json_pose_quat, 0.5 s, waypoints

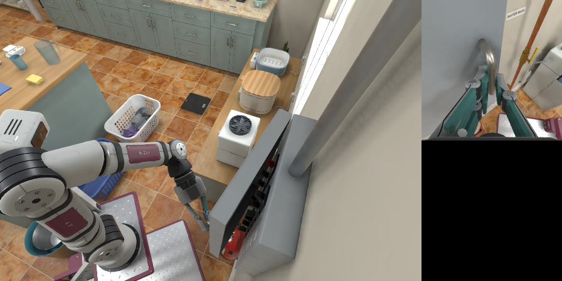R 457 -101 1313, 12 -82 -56, -99 -14 0, 10. Camera 402 -271 2028, 22 53 -82, 93 -38 0
{"arm": {"position": [0.457, -0.101, 1.313], "rotation": [0.307, 0.669, -0.578, 0.353], "gripper": 0.010}}

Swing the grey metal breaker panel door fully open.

{"arm": {"position": [0.432, 0.022, 1.313], "rotation": [0.327, 0.630, -0.624, 0.326], "gripper": 0.000}}
